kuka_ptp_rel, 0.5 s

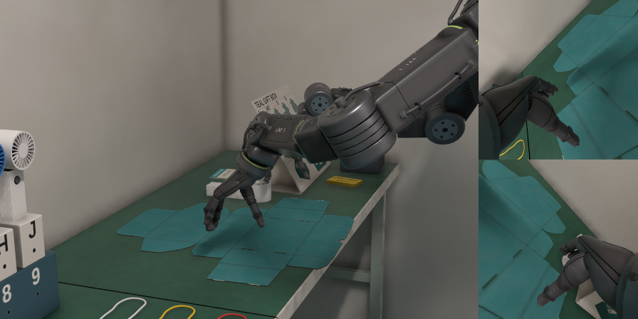R joints 22 17 -23 90 14 -76 20, 556 -171 887, -12 -1 -99, 99 5 -12, 81, tips 13 -10 103, 18 89 104, 3 90 105, -11 90 102, -24 88 86. L joints 47 44 -71 96 33 -64 60, 536 198 888, -12 -1 -99, -99 -5 12, 81, tips 13 10 103, 18 -89 104, 3 -90 105, -11 -90 102, -24 -88 86. Torso joints 831. Base. Camera -2 1522 1369, 36 -90 -24, -93 -37 -1

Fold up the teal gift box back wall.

R: PTP_REL {A1 -1.32, A2 -0.82, A3 -0.72, A4 -4.92, A5 -1.14, A6 5.85, A7 -0.27}
L: PTP_REL {A1 -2.58, A2 -2.10, A3 -0.87, A4 -4.84, A5 -2.76, A6 4.25, A7 0.31}
